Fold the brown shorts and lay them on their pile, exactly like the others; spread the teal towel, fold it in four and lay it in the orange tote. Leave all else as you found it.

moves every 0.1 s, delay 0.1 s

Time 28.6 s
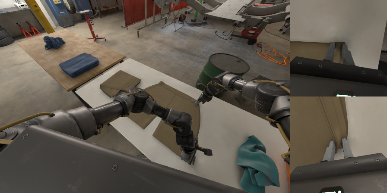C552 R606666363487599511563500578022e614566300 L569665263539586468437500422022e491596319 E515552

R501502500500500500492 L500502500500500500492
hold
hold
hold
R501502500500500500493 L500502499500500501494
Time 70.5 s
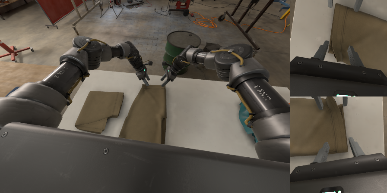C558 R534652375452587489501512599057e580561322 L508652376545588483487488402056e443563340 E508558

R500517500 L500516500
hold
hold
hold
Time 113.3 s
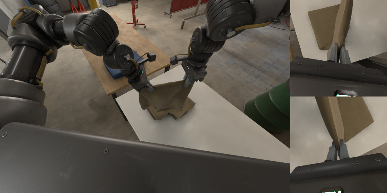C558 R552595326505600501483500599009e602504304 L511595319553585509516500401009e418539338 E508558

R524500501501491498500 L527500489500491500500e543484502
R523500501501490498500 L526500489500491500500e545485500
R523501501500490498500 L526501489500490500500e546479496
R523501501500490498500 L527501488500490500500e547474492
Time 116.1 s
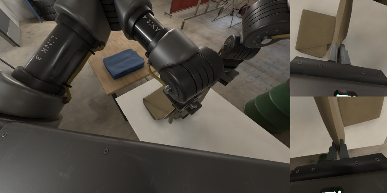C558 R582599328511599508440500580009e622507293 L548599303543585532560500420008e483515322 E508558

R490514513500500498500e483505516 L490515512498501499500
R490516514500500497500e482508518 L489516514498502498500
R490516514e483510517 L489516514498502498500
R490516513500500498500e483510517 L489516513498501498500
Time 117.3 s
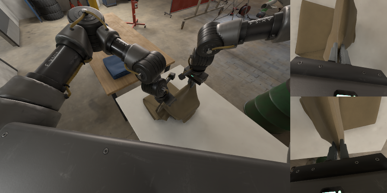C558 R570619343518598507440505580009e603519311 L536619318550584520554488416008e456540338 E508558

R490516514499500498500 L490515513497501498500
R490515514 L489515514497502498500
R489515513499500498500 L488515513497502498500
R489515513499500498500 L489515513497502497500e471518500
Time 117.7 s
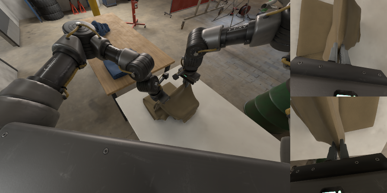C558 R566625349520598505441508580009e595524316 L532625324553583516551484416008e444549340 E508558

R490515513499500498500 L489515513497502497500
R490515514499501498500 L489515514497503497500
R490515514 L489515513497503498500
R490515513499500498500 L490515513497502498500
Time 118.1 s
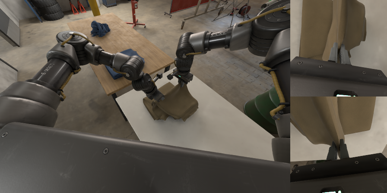C558 R561632355523597503442511581009e586530320 L528632329557582511548478415008e433557340 E508558

R490515513499500498500 L490515513497502498500
R490516513499500498500 L490516512496503497500
R490516513499500498500 L490516513496503497500
R490516512498500498500 L490516512496503497500
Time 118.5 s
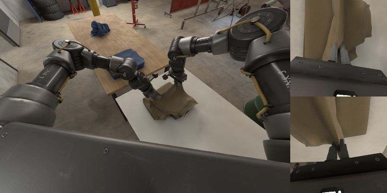C558 R557638360525597501442514581009e577537322 L524638335559580505544473414008e424563339 E508558

R491516512 L490516512496503497500
R491517512498500499500 L490516512496503497500
R492517512498500498500 L490517512496503497500
R491517512 L491517511496503497500
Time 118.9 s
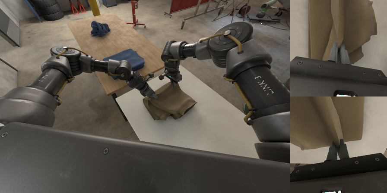C558 R554644364526596499443517580009e567544323 L521644339562578499540467414007e419569337 E508558

R491517512499500498500 L491516511496503497500
R493514510499501498500 L492514510497503497500
R495510507 L494510507497502498500
R498505504 L497506503
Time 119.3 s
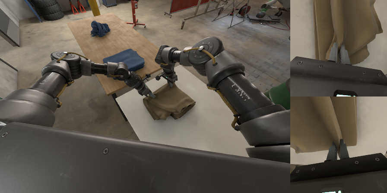C558 R551651369529596496444520580009e555554323 L517650344566575492534461414007e416573335 E508558

R500502501500499500500
hold
hold
hold
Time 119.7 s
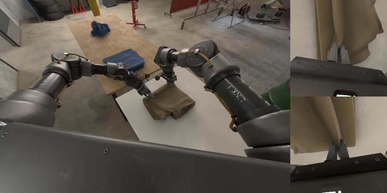C558 R550652370529596496444520580009e553556323 L516652345566574491534460415008e415574335 E508558

R501502503 L500503501499501500500
R501503504 L501504503
R501504505 L502505504498502499500
R502504505 L502505504
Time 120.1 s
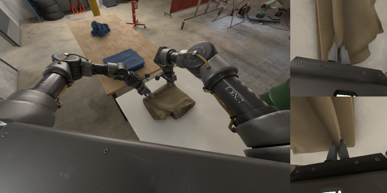C558 R550652370529596496444520580009e552557322 L517652345567574490533459415008e416575335 E508558

R502504504
L501503501
hold
hold
R502502501500500500510 L501503501500500501503
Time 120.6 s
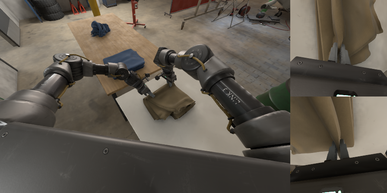C558 R550653372529596496444520580009e550559322 L517653347568573488531457415008e417575335 E508558

hold
R501502502500500500507 L501503501500500501514
R500501501
hold
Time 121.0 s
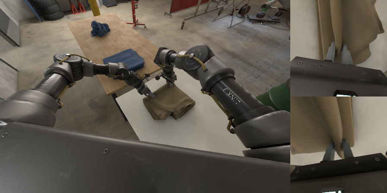C558 R550653371528596496444520580023e550559322 L517654346567573487531457415022e417575335 E508558

hold
hold
hold
hold
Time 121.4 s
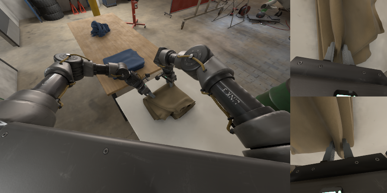C558 R550653372529596496444520580023e550559322 L517653346567573488531457415022e417575335 E508558

L500500499
hold
hold
hold
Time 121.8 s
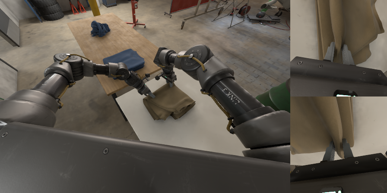C558 R550653371529596496444520580023e550559322 L517653346567573488531457415022e417575335 E508558

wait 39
R500500500500500500511 L500500500500500500512
hold
hold
hold
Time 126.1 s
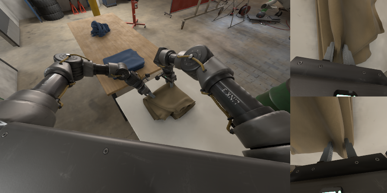C558 R550653372529596496444520580034e550559322 L517654346567573488531457415032e417575335 E508558

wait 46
R501500499500500500511 L500500500500500500511
hold
hold
hold
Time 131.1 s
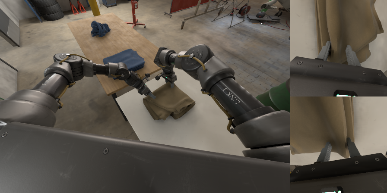C558 R550653371529596496444520580045e550559322 L517653346567573488531457415045e417575335 E508558

hold
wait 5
R499501501
hold
hold
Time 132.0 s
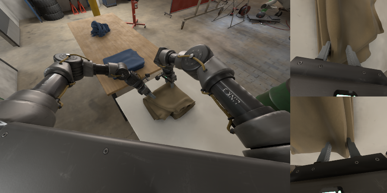C558 R550654372529596496444520580045e550559322 L517653346567573488531457415045e417575335 E508558

hold
R498492501501500500500 L499493501501499501500
R496484502503500500500 L497485502502498502500
R494474502505500500500 L495474503504498502500
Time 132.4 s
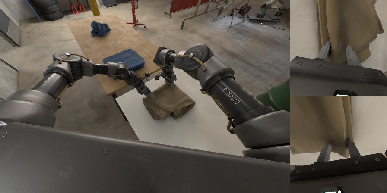C558 R549652372529596497444520580045e550559321 L516652346567574489532458415045e417575335 E508558

R494469500505499501500 L493469501505497503500
R496467499505501503500 L493467498506498504500
R500469497504503504500 L493469495506499505500e495470504
R504471493502505505500 L495471491507501504500
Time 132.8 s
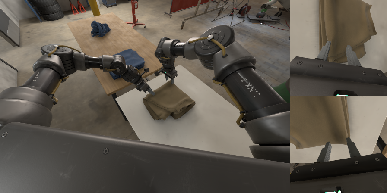C558 R548640372526596504444512582045e557546323 L514640347563577496537466414045e413566336 E508558

R508473488502506505500 L496473488507502504500
R512474482502506505500 L496474483507502504500
R516475477502506506500 L496475480507501505500
R520476472501506506500 L497477476507501505500
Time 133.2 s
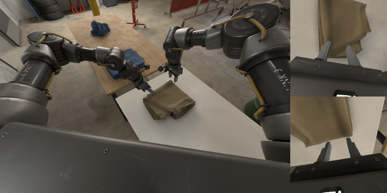C558 R551629366520598505450506586045e571535322 L512629341559581503537476410045e412555337 E508558

R522478469501506506500 L499478474507502505500
R520484473501504504500 L500484476505502504500
R516489479501503503500 L500489481504501502500
R508495488 L499495490
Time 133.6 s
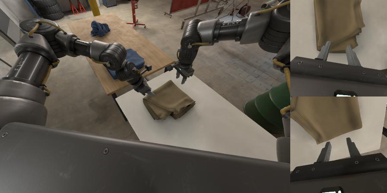C558 R559621356514599506455500590045e591526318 L511621332554584509536487408045e414546338 E508558

hold
L499500500
hold
hold
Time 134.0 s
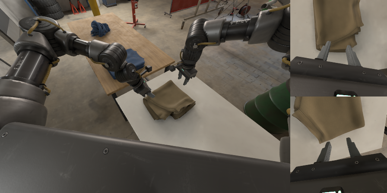C558 R561620354513599506456500590045e596525316 L511620330554584510536488408045e416545338 E508558

R501500499
hold
R501500499500501500500 L501500500
hold
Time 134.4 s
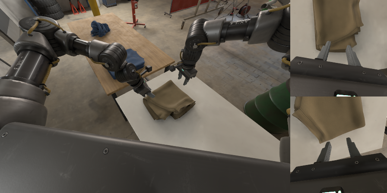C558 R561620354513599506456500590045e595525316 L511620330554584510536488408045e416545338 E508558

L501500499500500501500
L500500499
hold
hold
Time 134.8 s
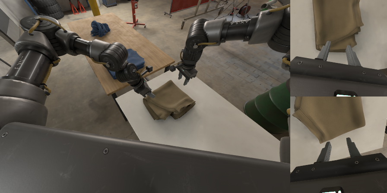C558 R561620353513599506457500590045e595525316 L511620330553584510536488408045e417545338 E508558

R505499493502499501500
R512500485504497503500
R520500474506496505500
R525501467507495506500
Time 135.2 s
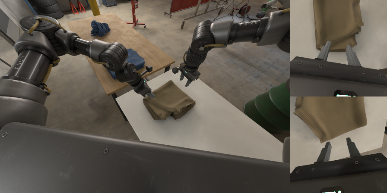C558 R564620350510599510455496589045e601525314 L511620330553584510536488408045e417545338 E508558

R527501465508495506500
R525502466508495507500
R522503468508495507500
R521503469508495506500
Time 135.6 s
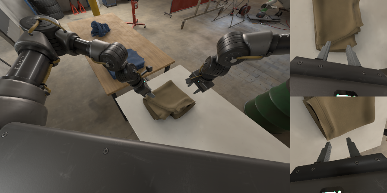C558 R574621336500598521450482585045e621526303 L511620330553584510536488408045e416545338 E508558

R520504470508495506500
R519504471508495507503e543515455
R518506473509496508500
R516508475510497509506
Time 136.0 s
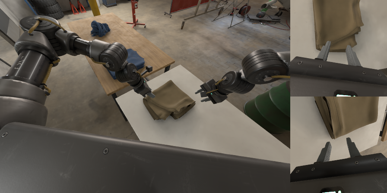C558 R582622325490594532447467578047e640532286 L511620330553584510536488408045e417545338 E508558

R514515476511498510500
R511520476512499512504
R510521480510499510500e525542431
R507513488506500505500e514528457
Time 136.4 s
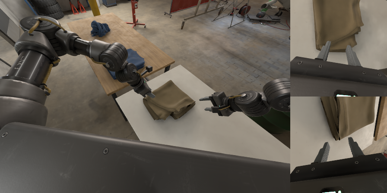C558 R587629315476586545451449570055e656545261 L511620330553584510536488408045e417545338 E508558

Re504512485
hold
hold
hold
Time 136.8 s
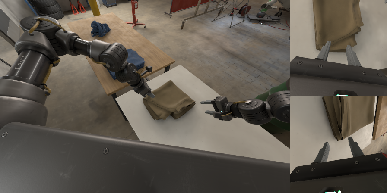C558 R588631313474583548452445569055e659553250 L511620330553584510536488408045e417545338 E508558

hold
L502502495502500499497
L502505491503499498500
L503510486505498496500
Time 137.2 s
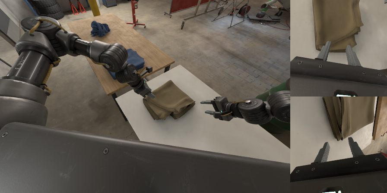C558 R588631313473583548452445569055e659553251 L511621329554583511536489407045e416545339 E508558

L504512482506497495489
L506513481507497495500e513519501
L507513482507497495494
L508514484507497495500
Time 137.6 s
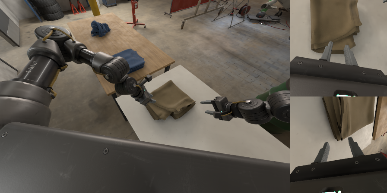C558 R588631313473584548452445569055e659553250 L514625322558579520539495408027e420552339 E508558

L508515487507497495495
L508515489507497495500
L508516490507497494494
L510516490505498493500
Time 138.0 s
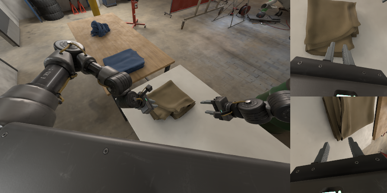C558 R588631313473584548452445569055e659553250 L517631317562572530543501410016e425564339 E508558

L511517491504499492493
L512517494503499492500
L512518497503499491500
L514517500504499491500
